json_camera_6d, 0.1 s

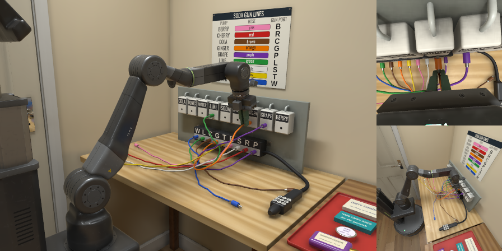R 237 -12 1302, 19 88 44, 73 18 -67, 7. Base. Camera 501, 1 -97 -24
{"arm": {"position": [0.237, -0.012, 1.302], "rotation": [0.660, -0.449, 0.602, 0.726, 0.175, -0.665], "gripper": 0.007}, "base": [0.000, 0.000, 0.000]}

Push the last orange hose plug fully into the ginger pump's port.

{"arm": {"position": [0.245, -0.014, 1.310], "rotation": [0.659, -0.465, 0.592, 0.723, 0.172, -0.669], "gripper": 0.000}, "base": [0.000, 0.000, 0.000]}
